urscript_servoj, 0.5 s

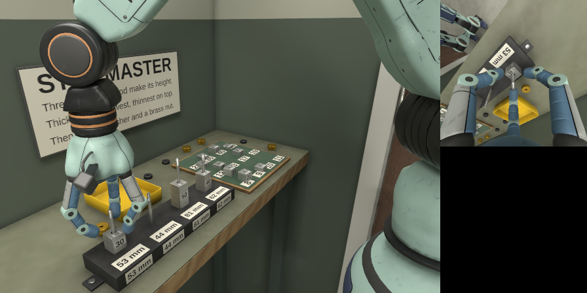R joints -34 22 107 -6 45 22, 379 260 68, 0 0 -100, 96 27 0, 40, tips 0 -28 147, 24 14 146, -25 14 147. Torso joints 271. Base. Camera 12 482 354, 54 -75 -38, -82 -58 -1
servoj([-0.5894, 0.3763, 1.8626, -0.1091, 0.7889, 0.3907])
rq_move(183)
set_thumb([0.000, -0.028, 0.147])
set_index([0.024, 0.014, 0.146])
set_middle([-0.025, 0.014, 0.147])
set_torso([0.271])
set_base([0.000, 0.000, 0.0000])

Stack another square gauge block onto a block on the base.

servoj([-0.5073, 0.1763, 1.8956, -0.0830, 0.9445, 0.3060])
rq_move(186)
set_thumb([0.000, -0.027, 0.147])
set_index([0.023, 0.014, 0.146])
set_middle([-0.024, 0.014, 0.147])
